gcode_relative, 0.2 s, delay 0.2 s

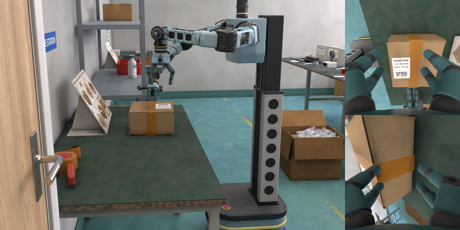R 541 22 837, 7 76 -65, -6 -64 -76, 61, tips 19 -44 130, 19 34 131, -19 34 131, -19 -44 130. L 508 327 1012, 0 0 -100, 100 -9 0, 70, tips 18 43 131, 19 -43 131, -19 -43 131, -19 43 131. Base. Camera 603 2202 1328, -8 -97 -25, -100 8 -1

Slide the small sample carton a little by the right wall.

T1 G91 G1 X-13.7 Y-9.1 Z38.9 A-1.4 B-0.1 C0.0 S55.5
T1 M100 (thumb) 0.2 1.0 -0.2
T1 M100 (ring) 0.0 1.6 0.1
T2 G91 G1 X0.0 Y0.0 Z0.0 A0.0 B0.0 C0.0 S69.8
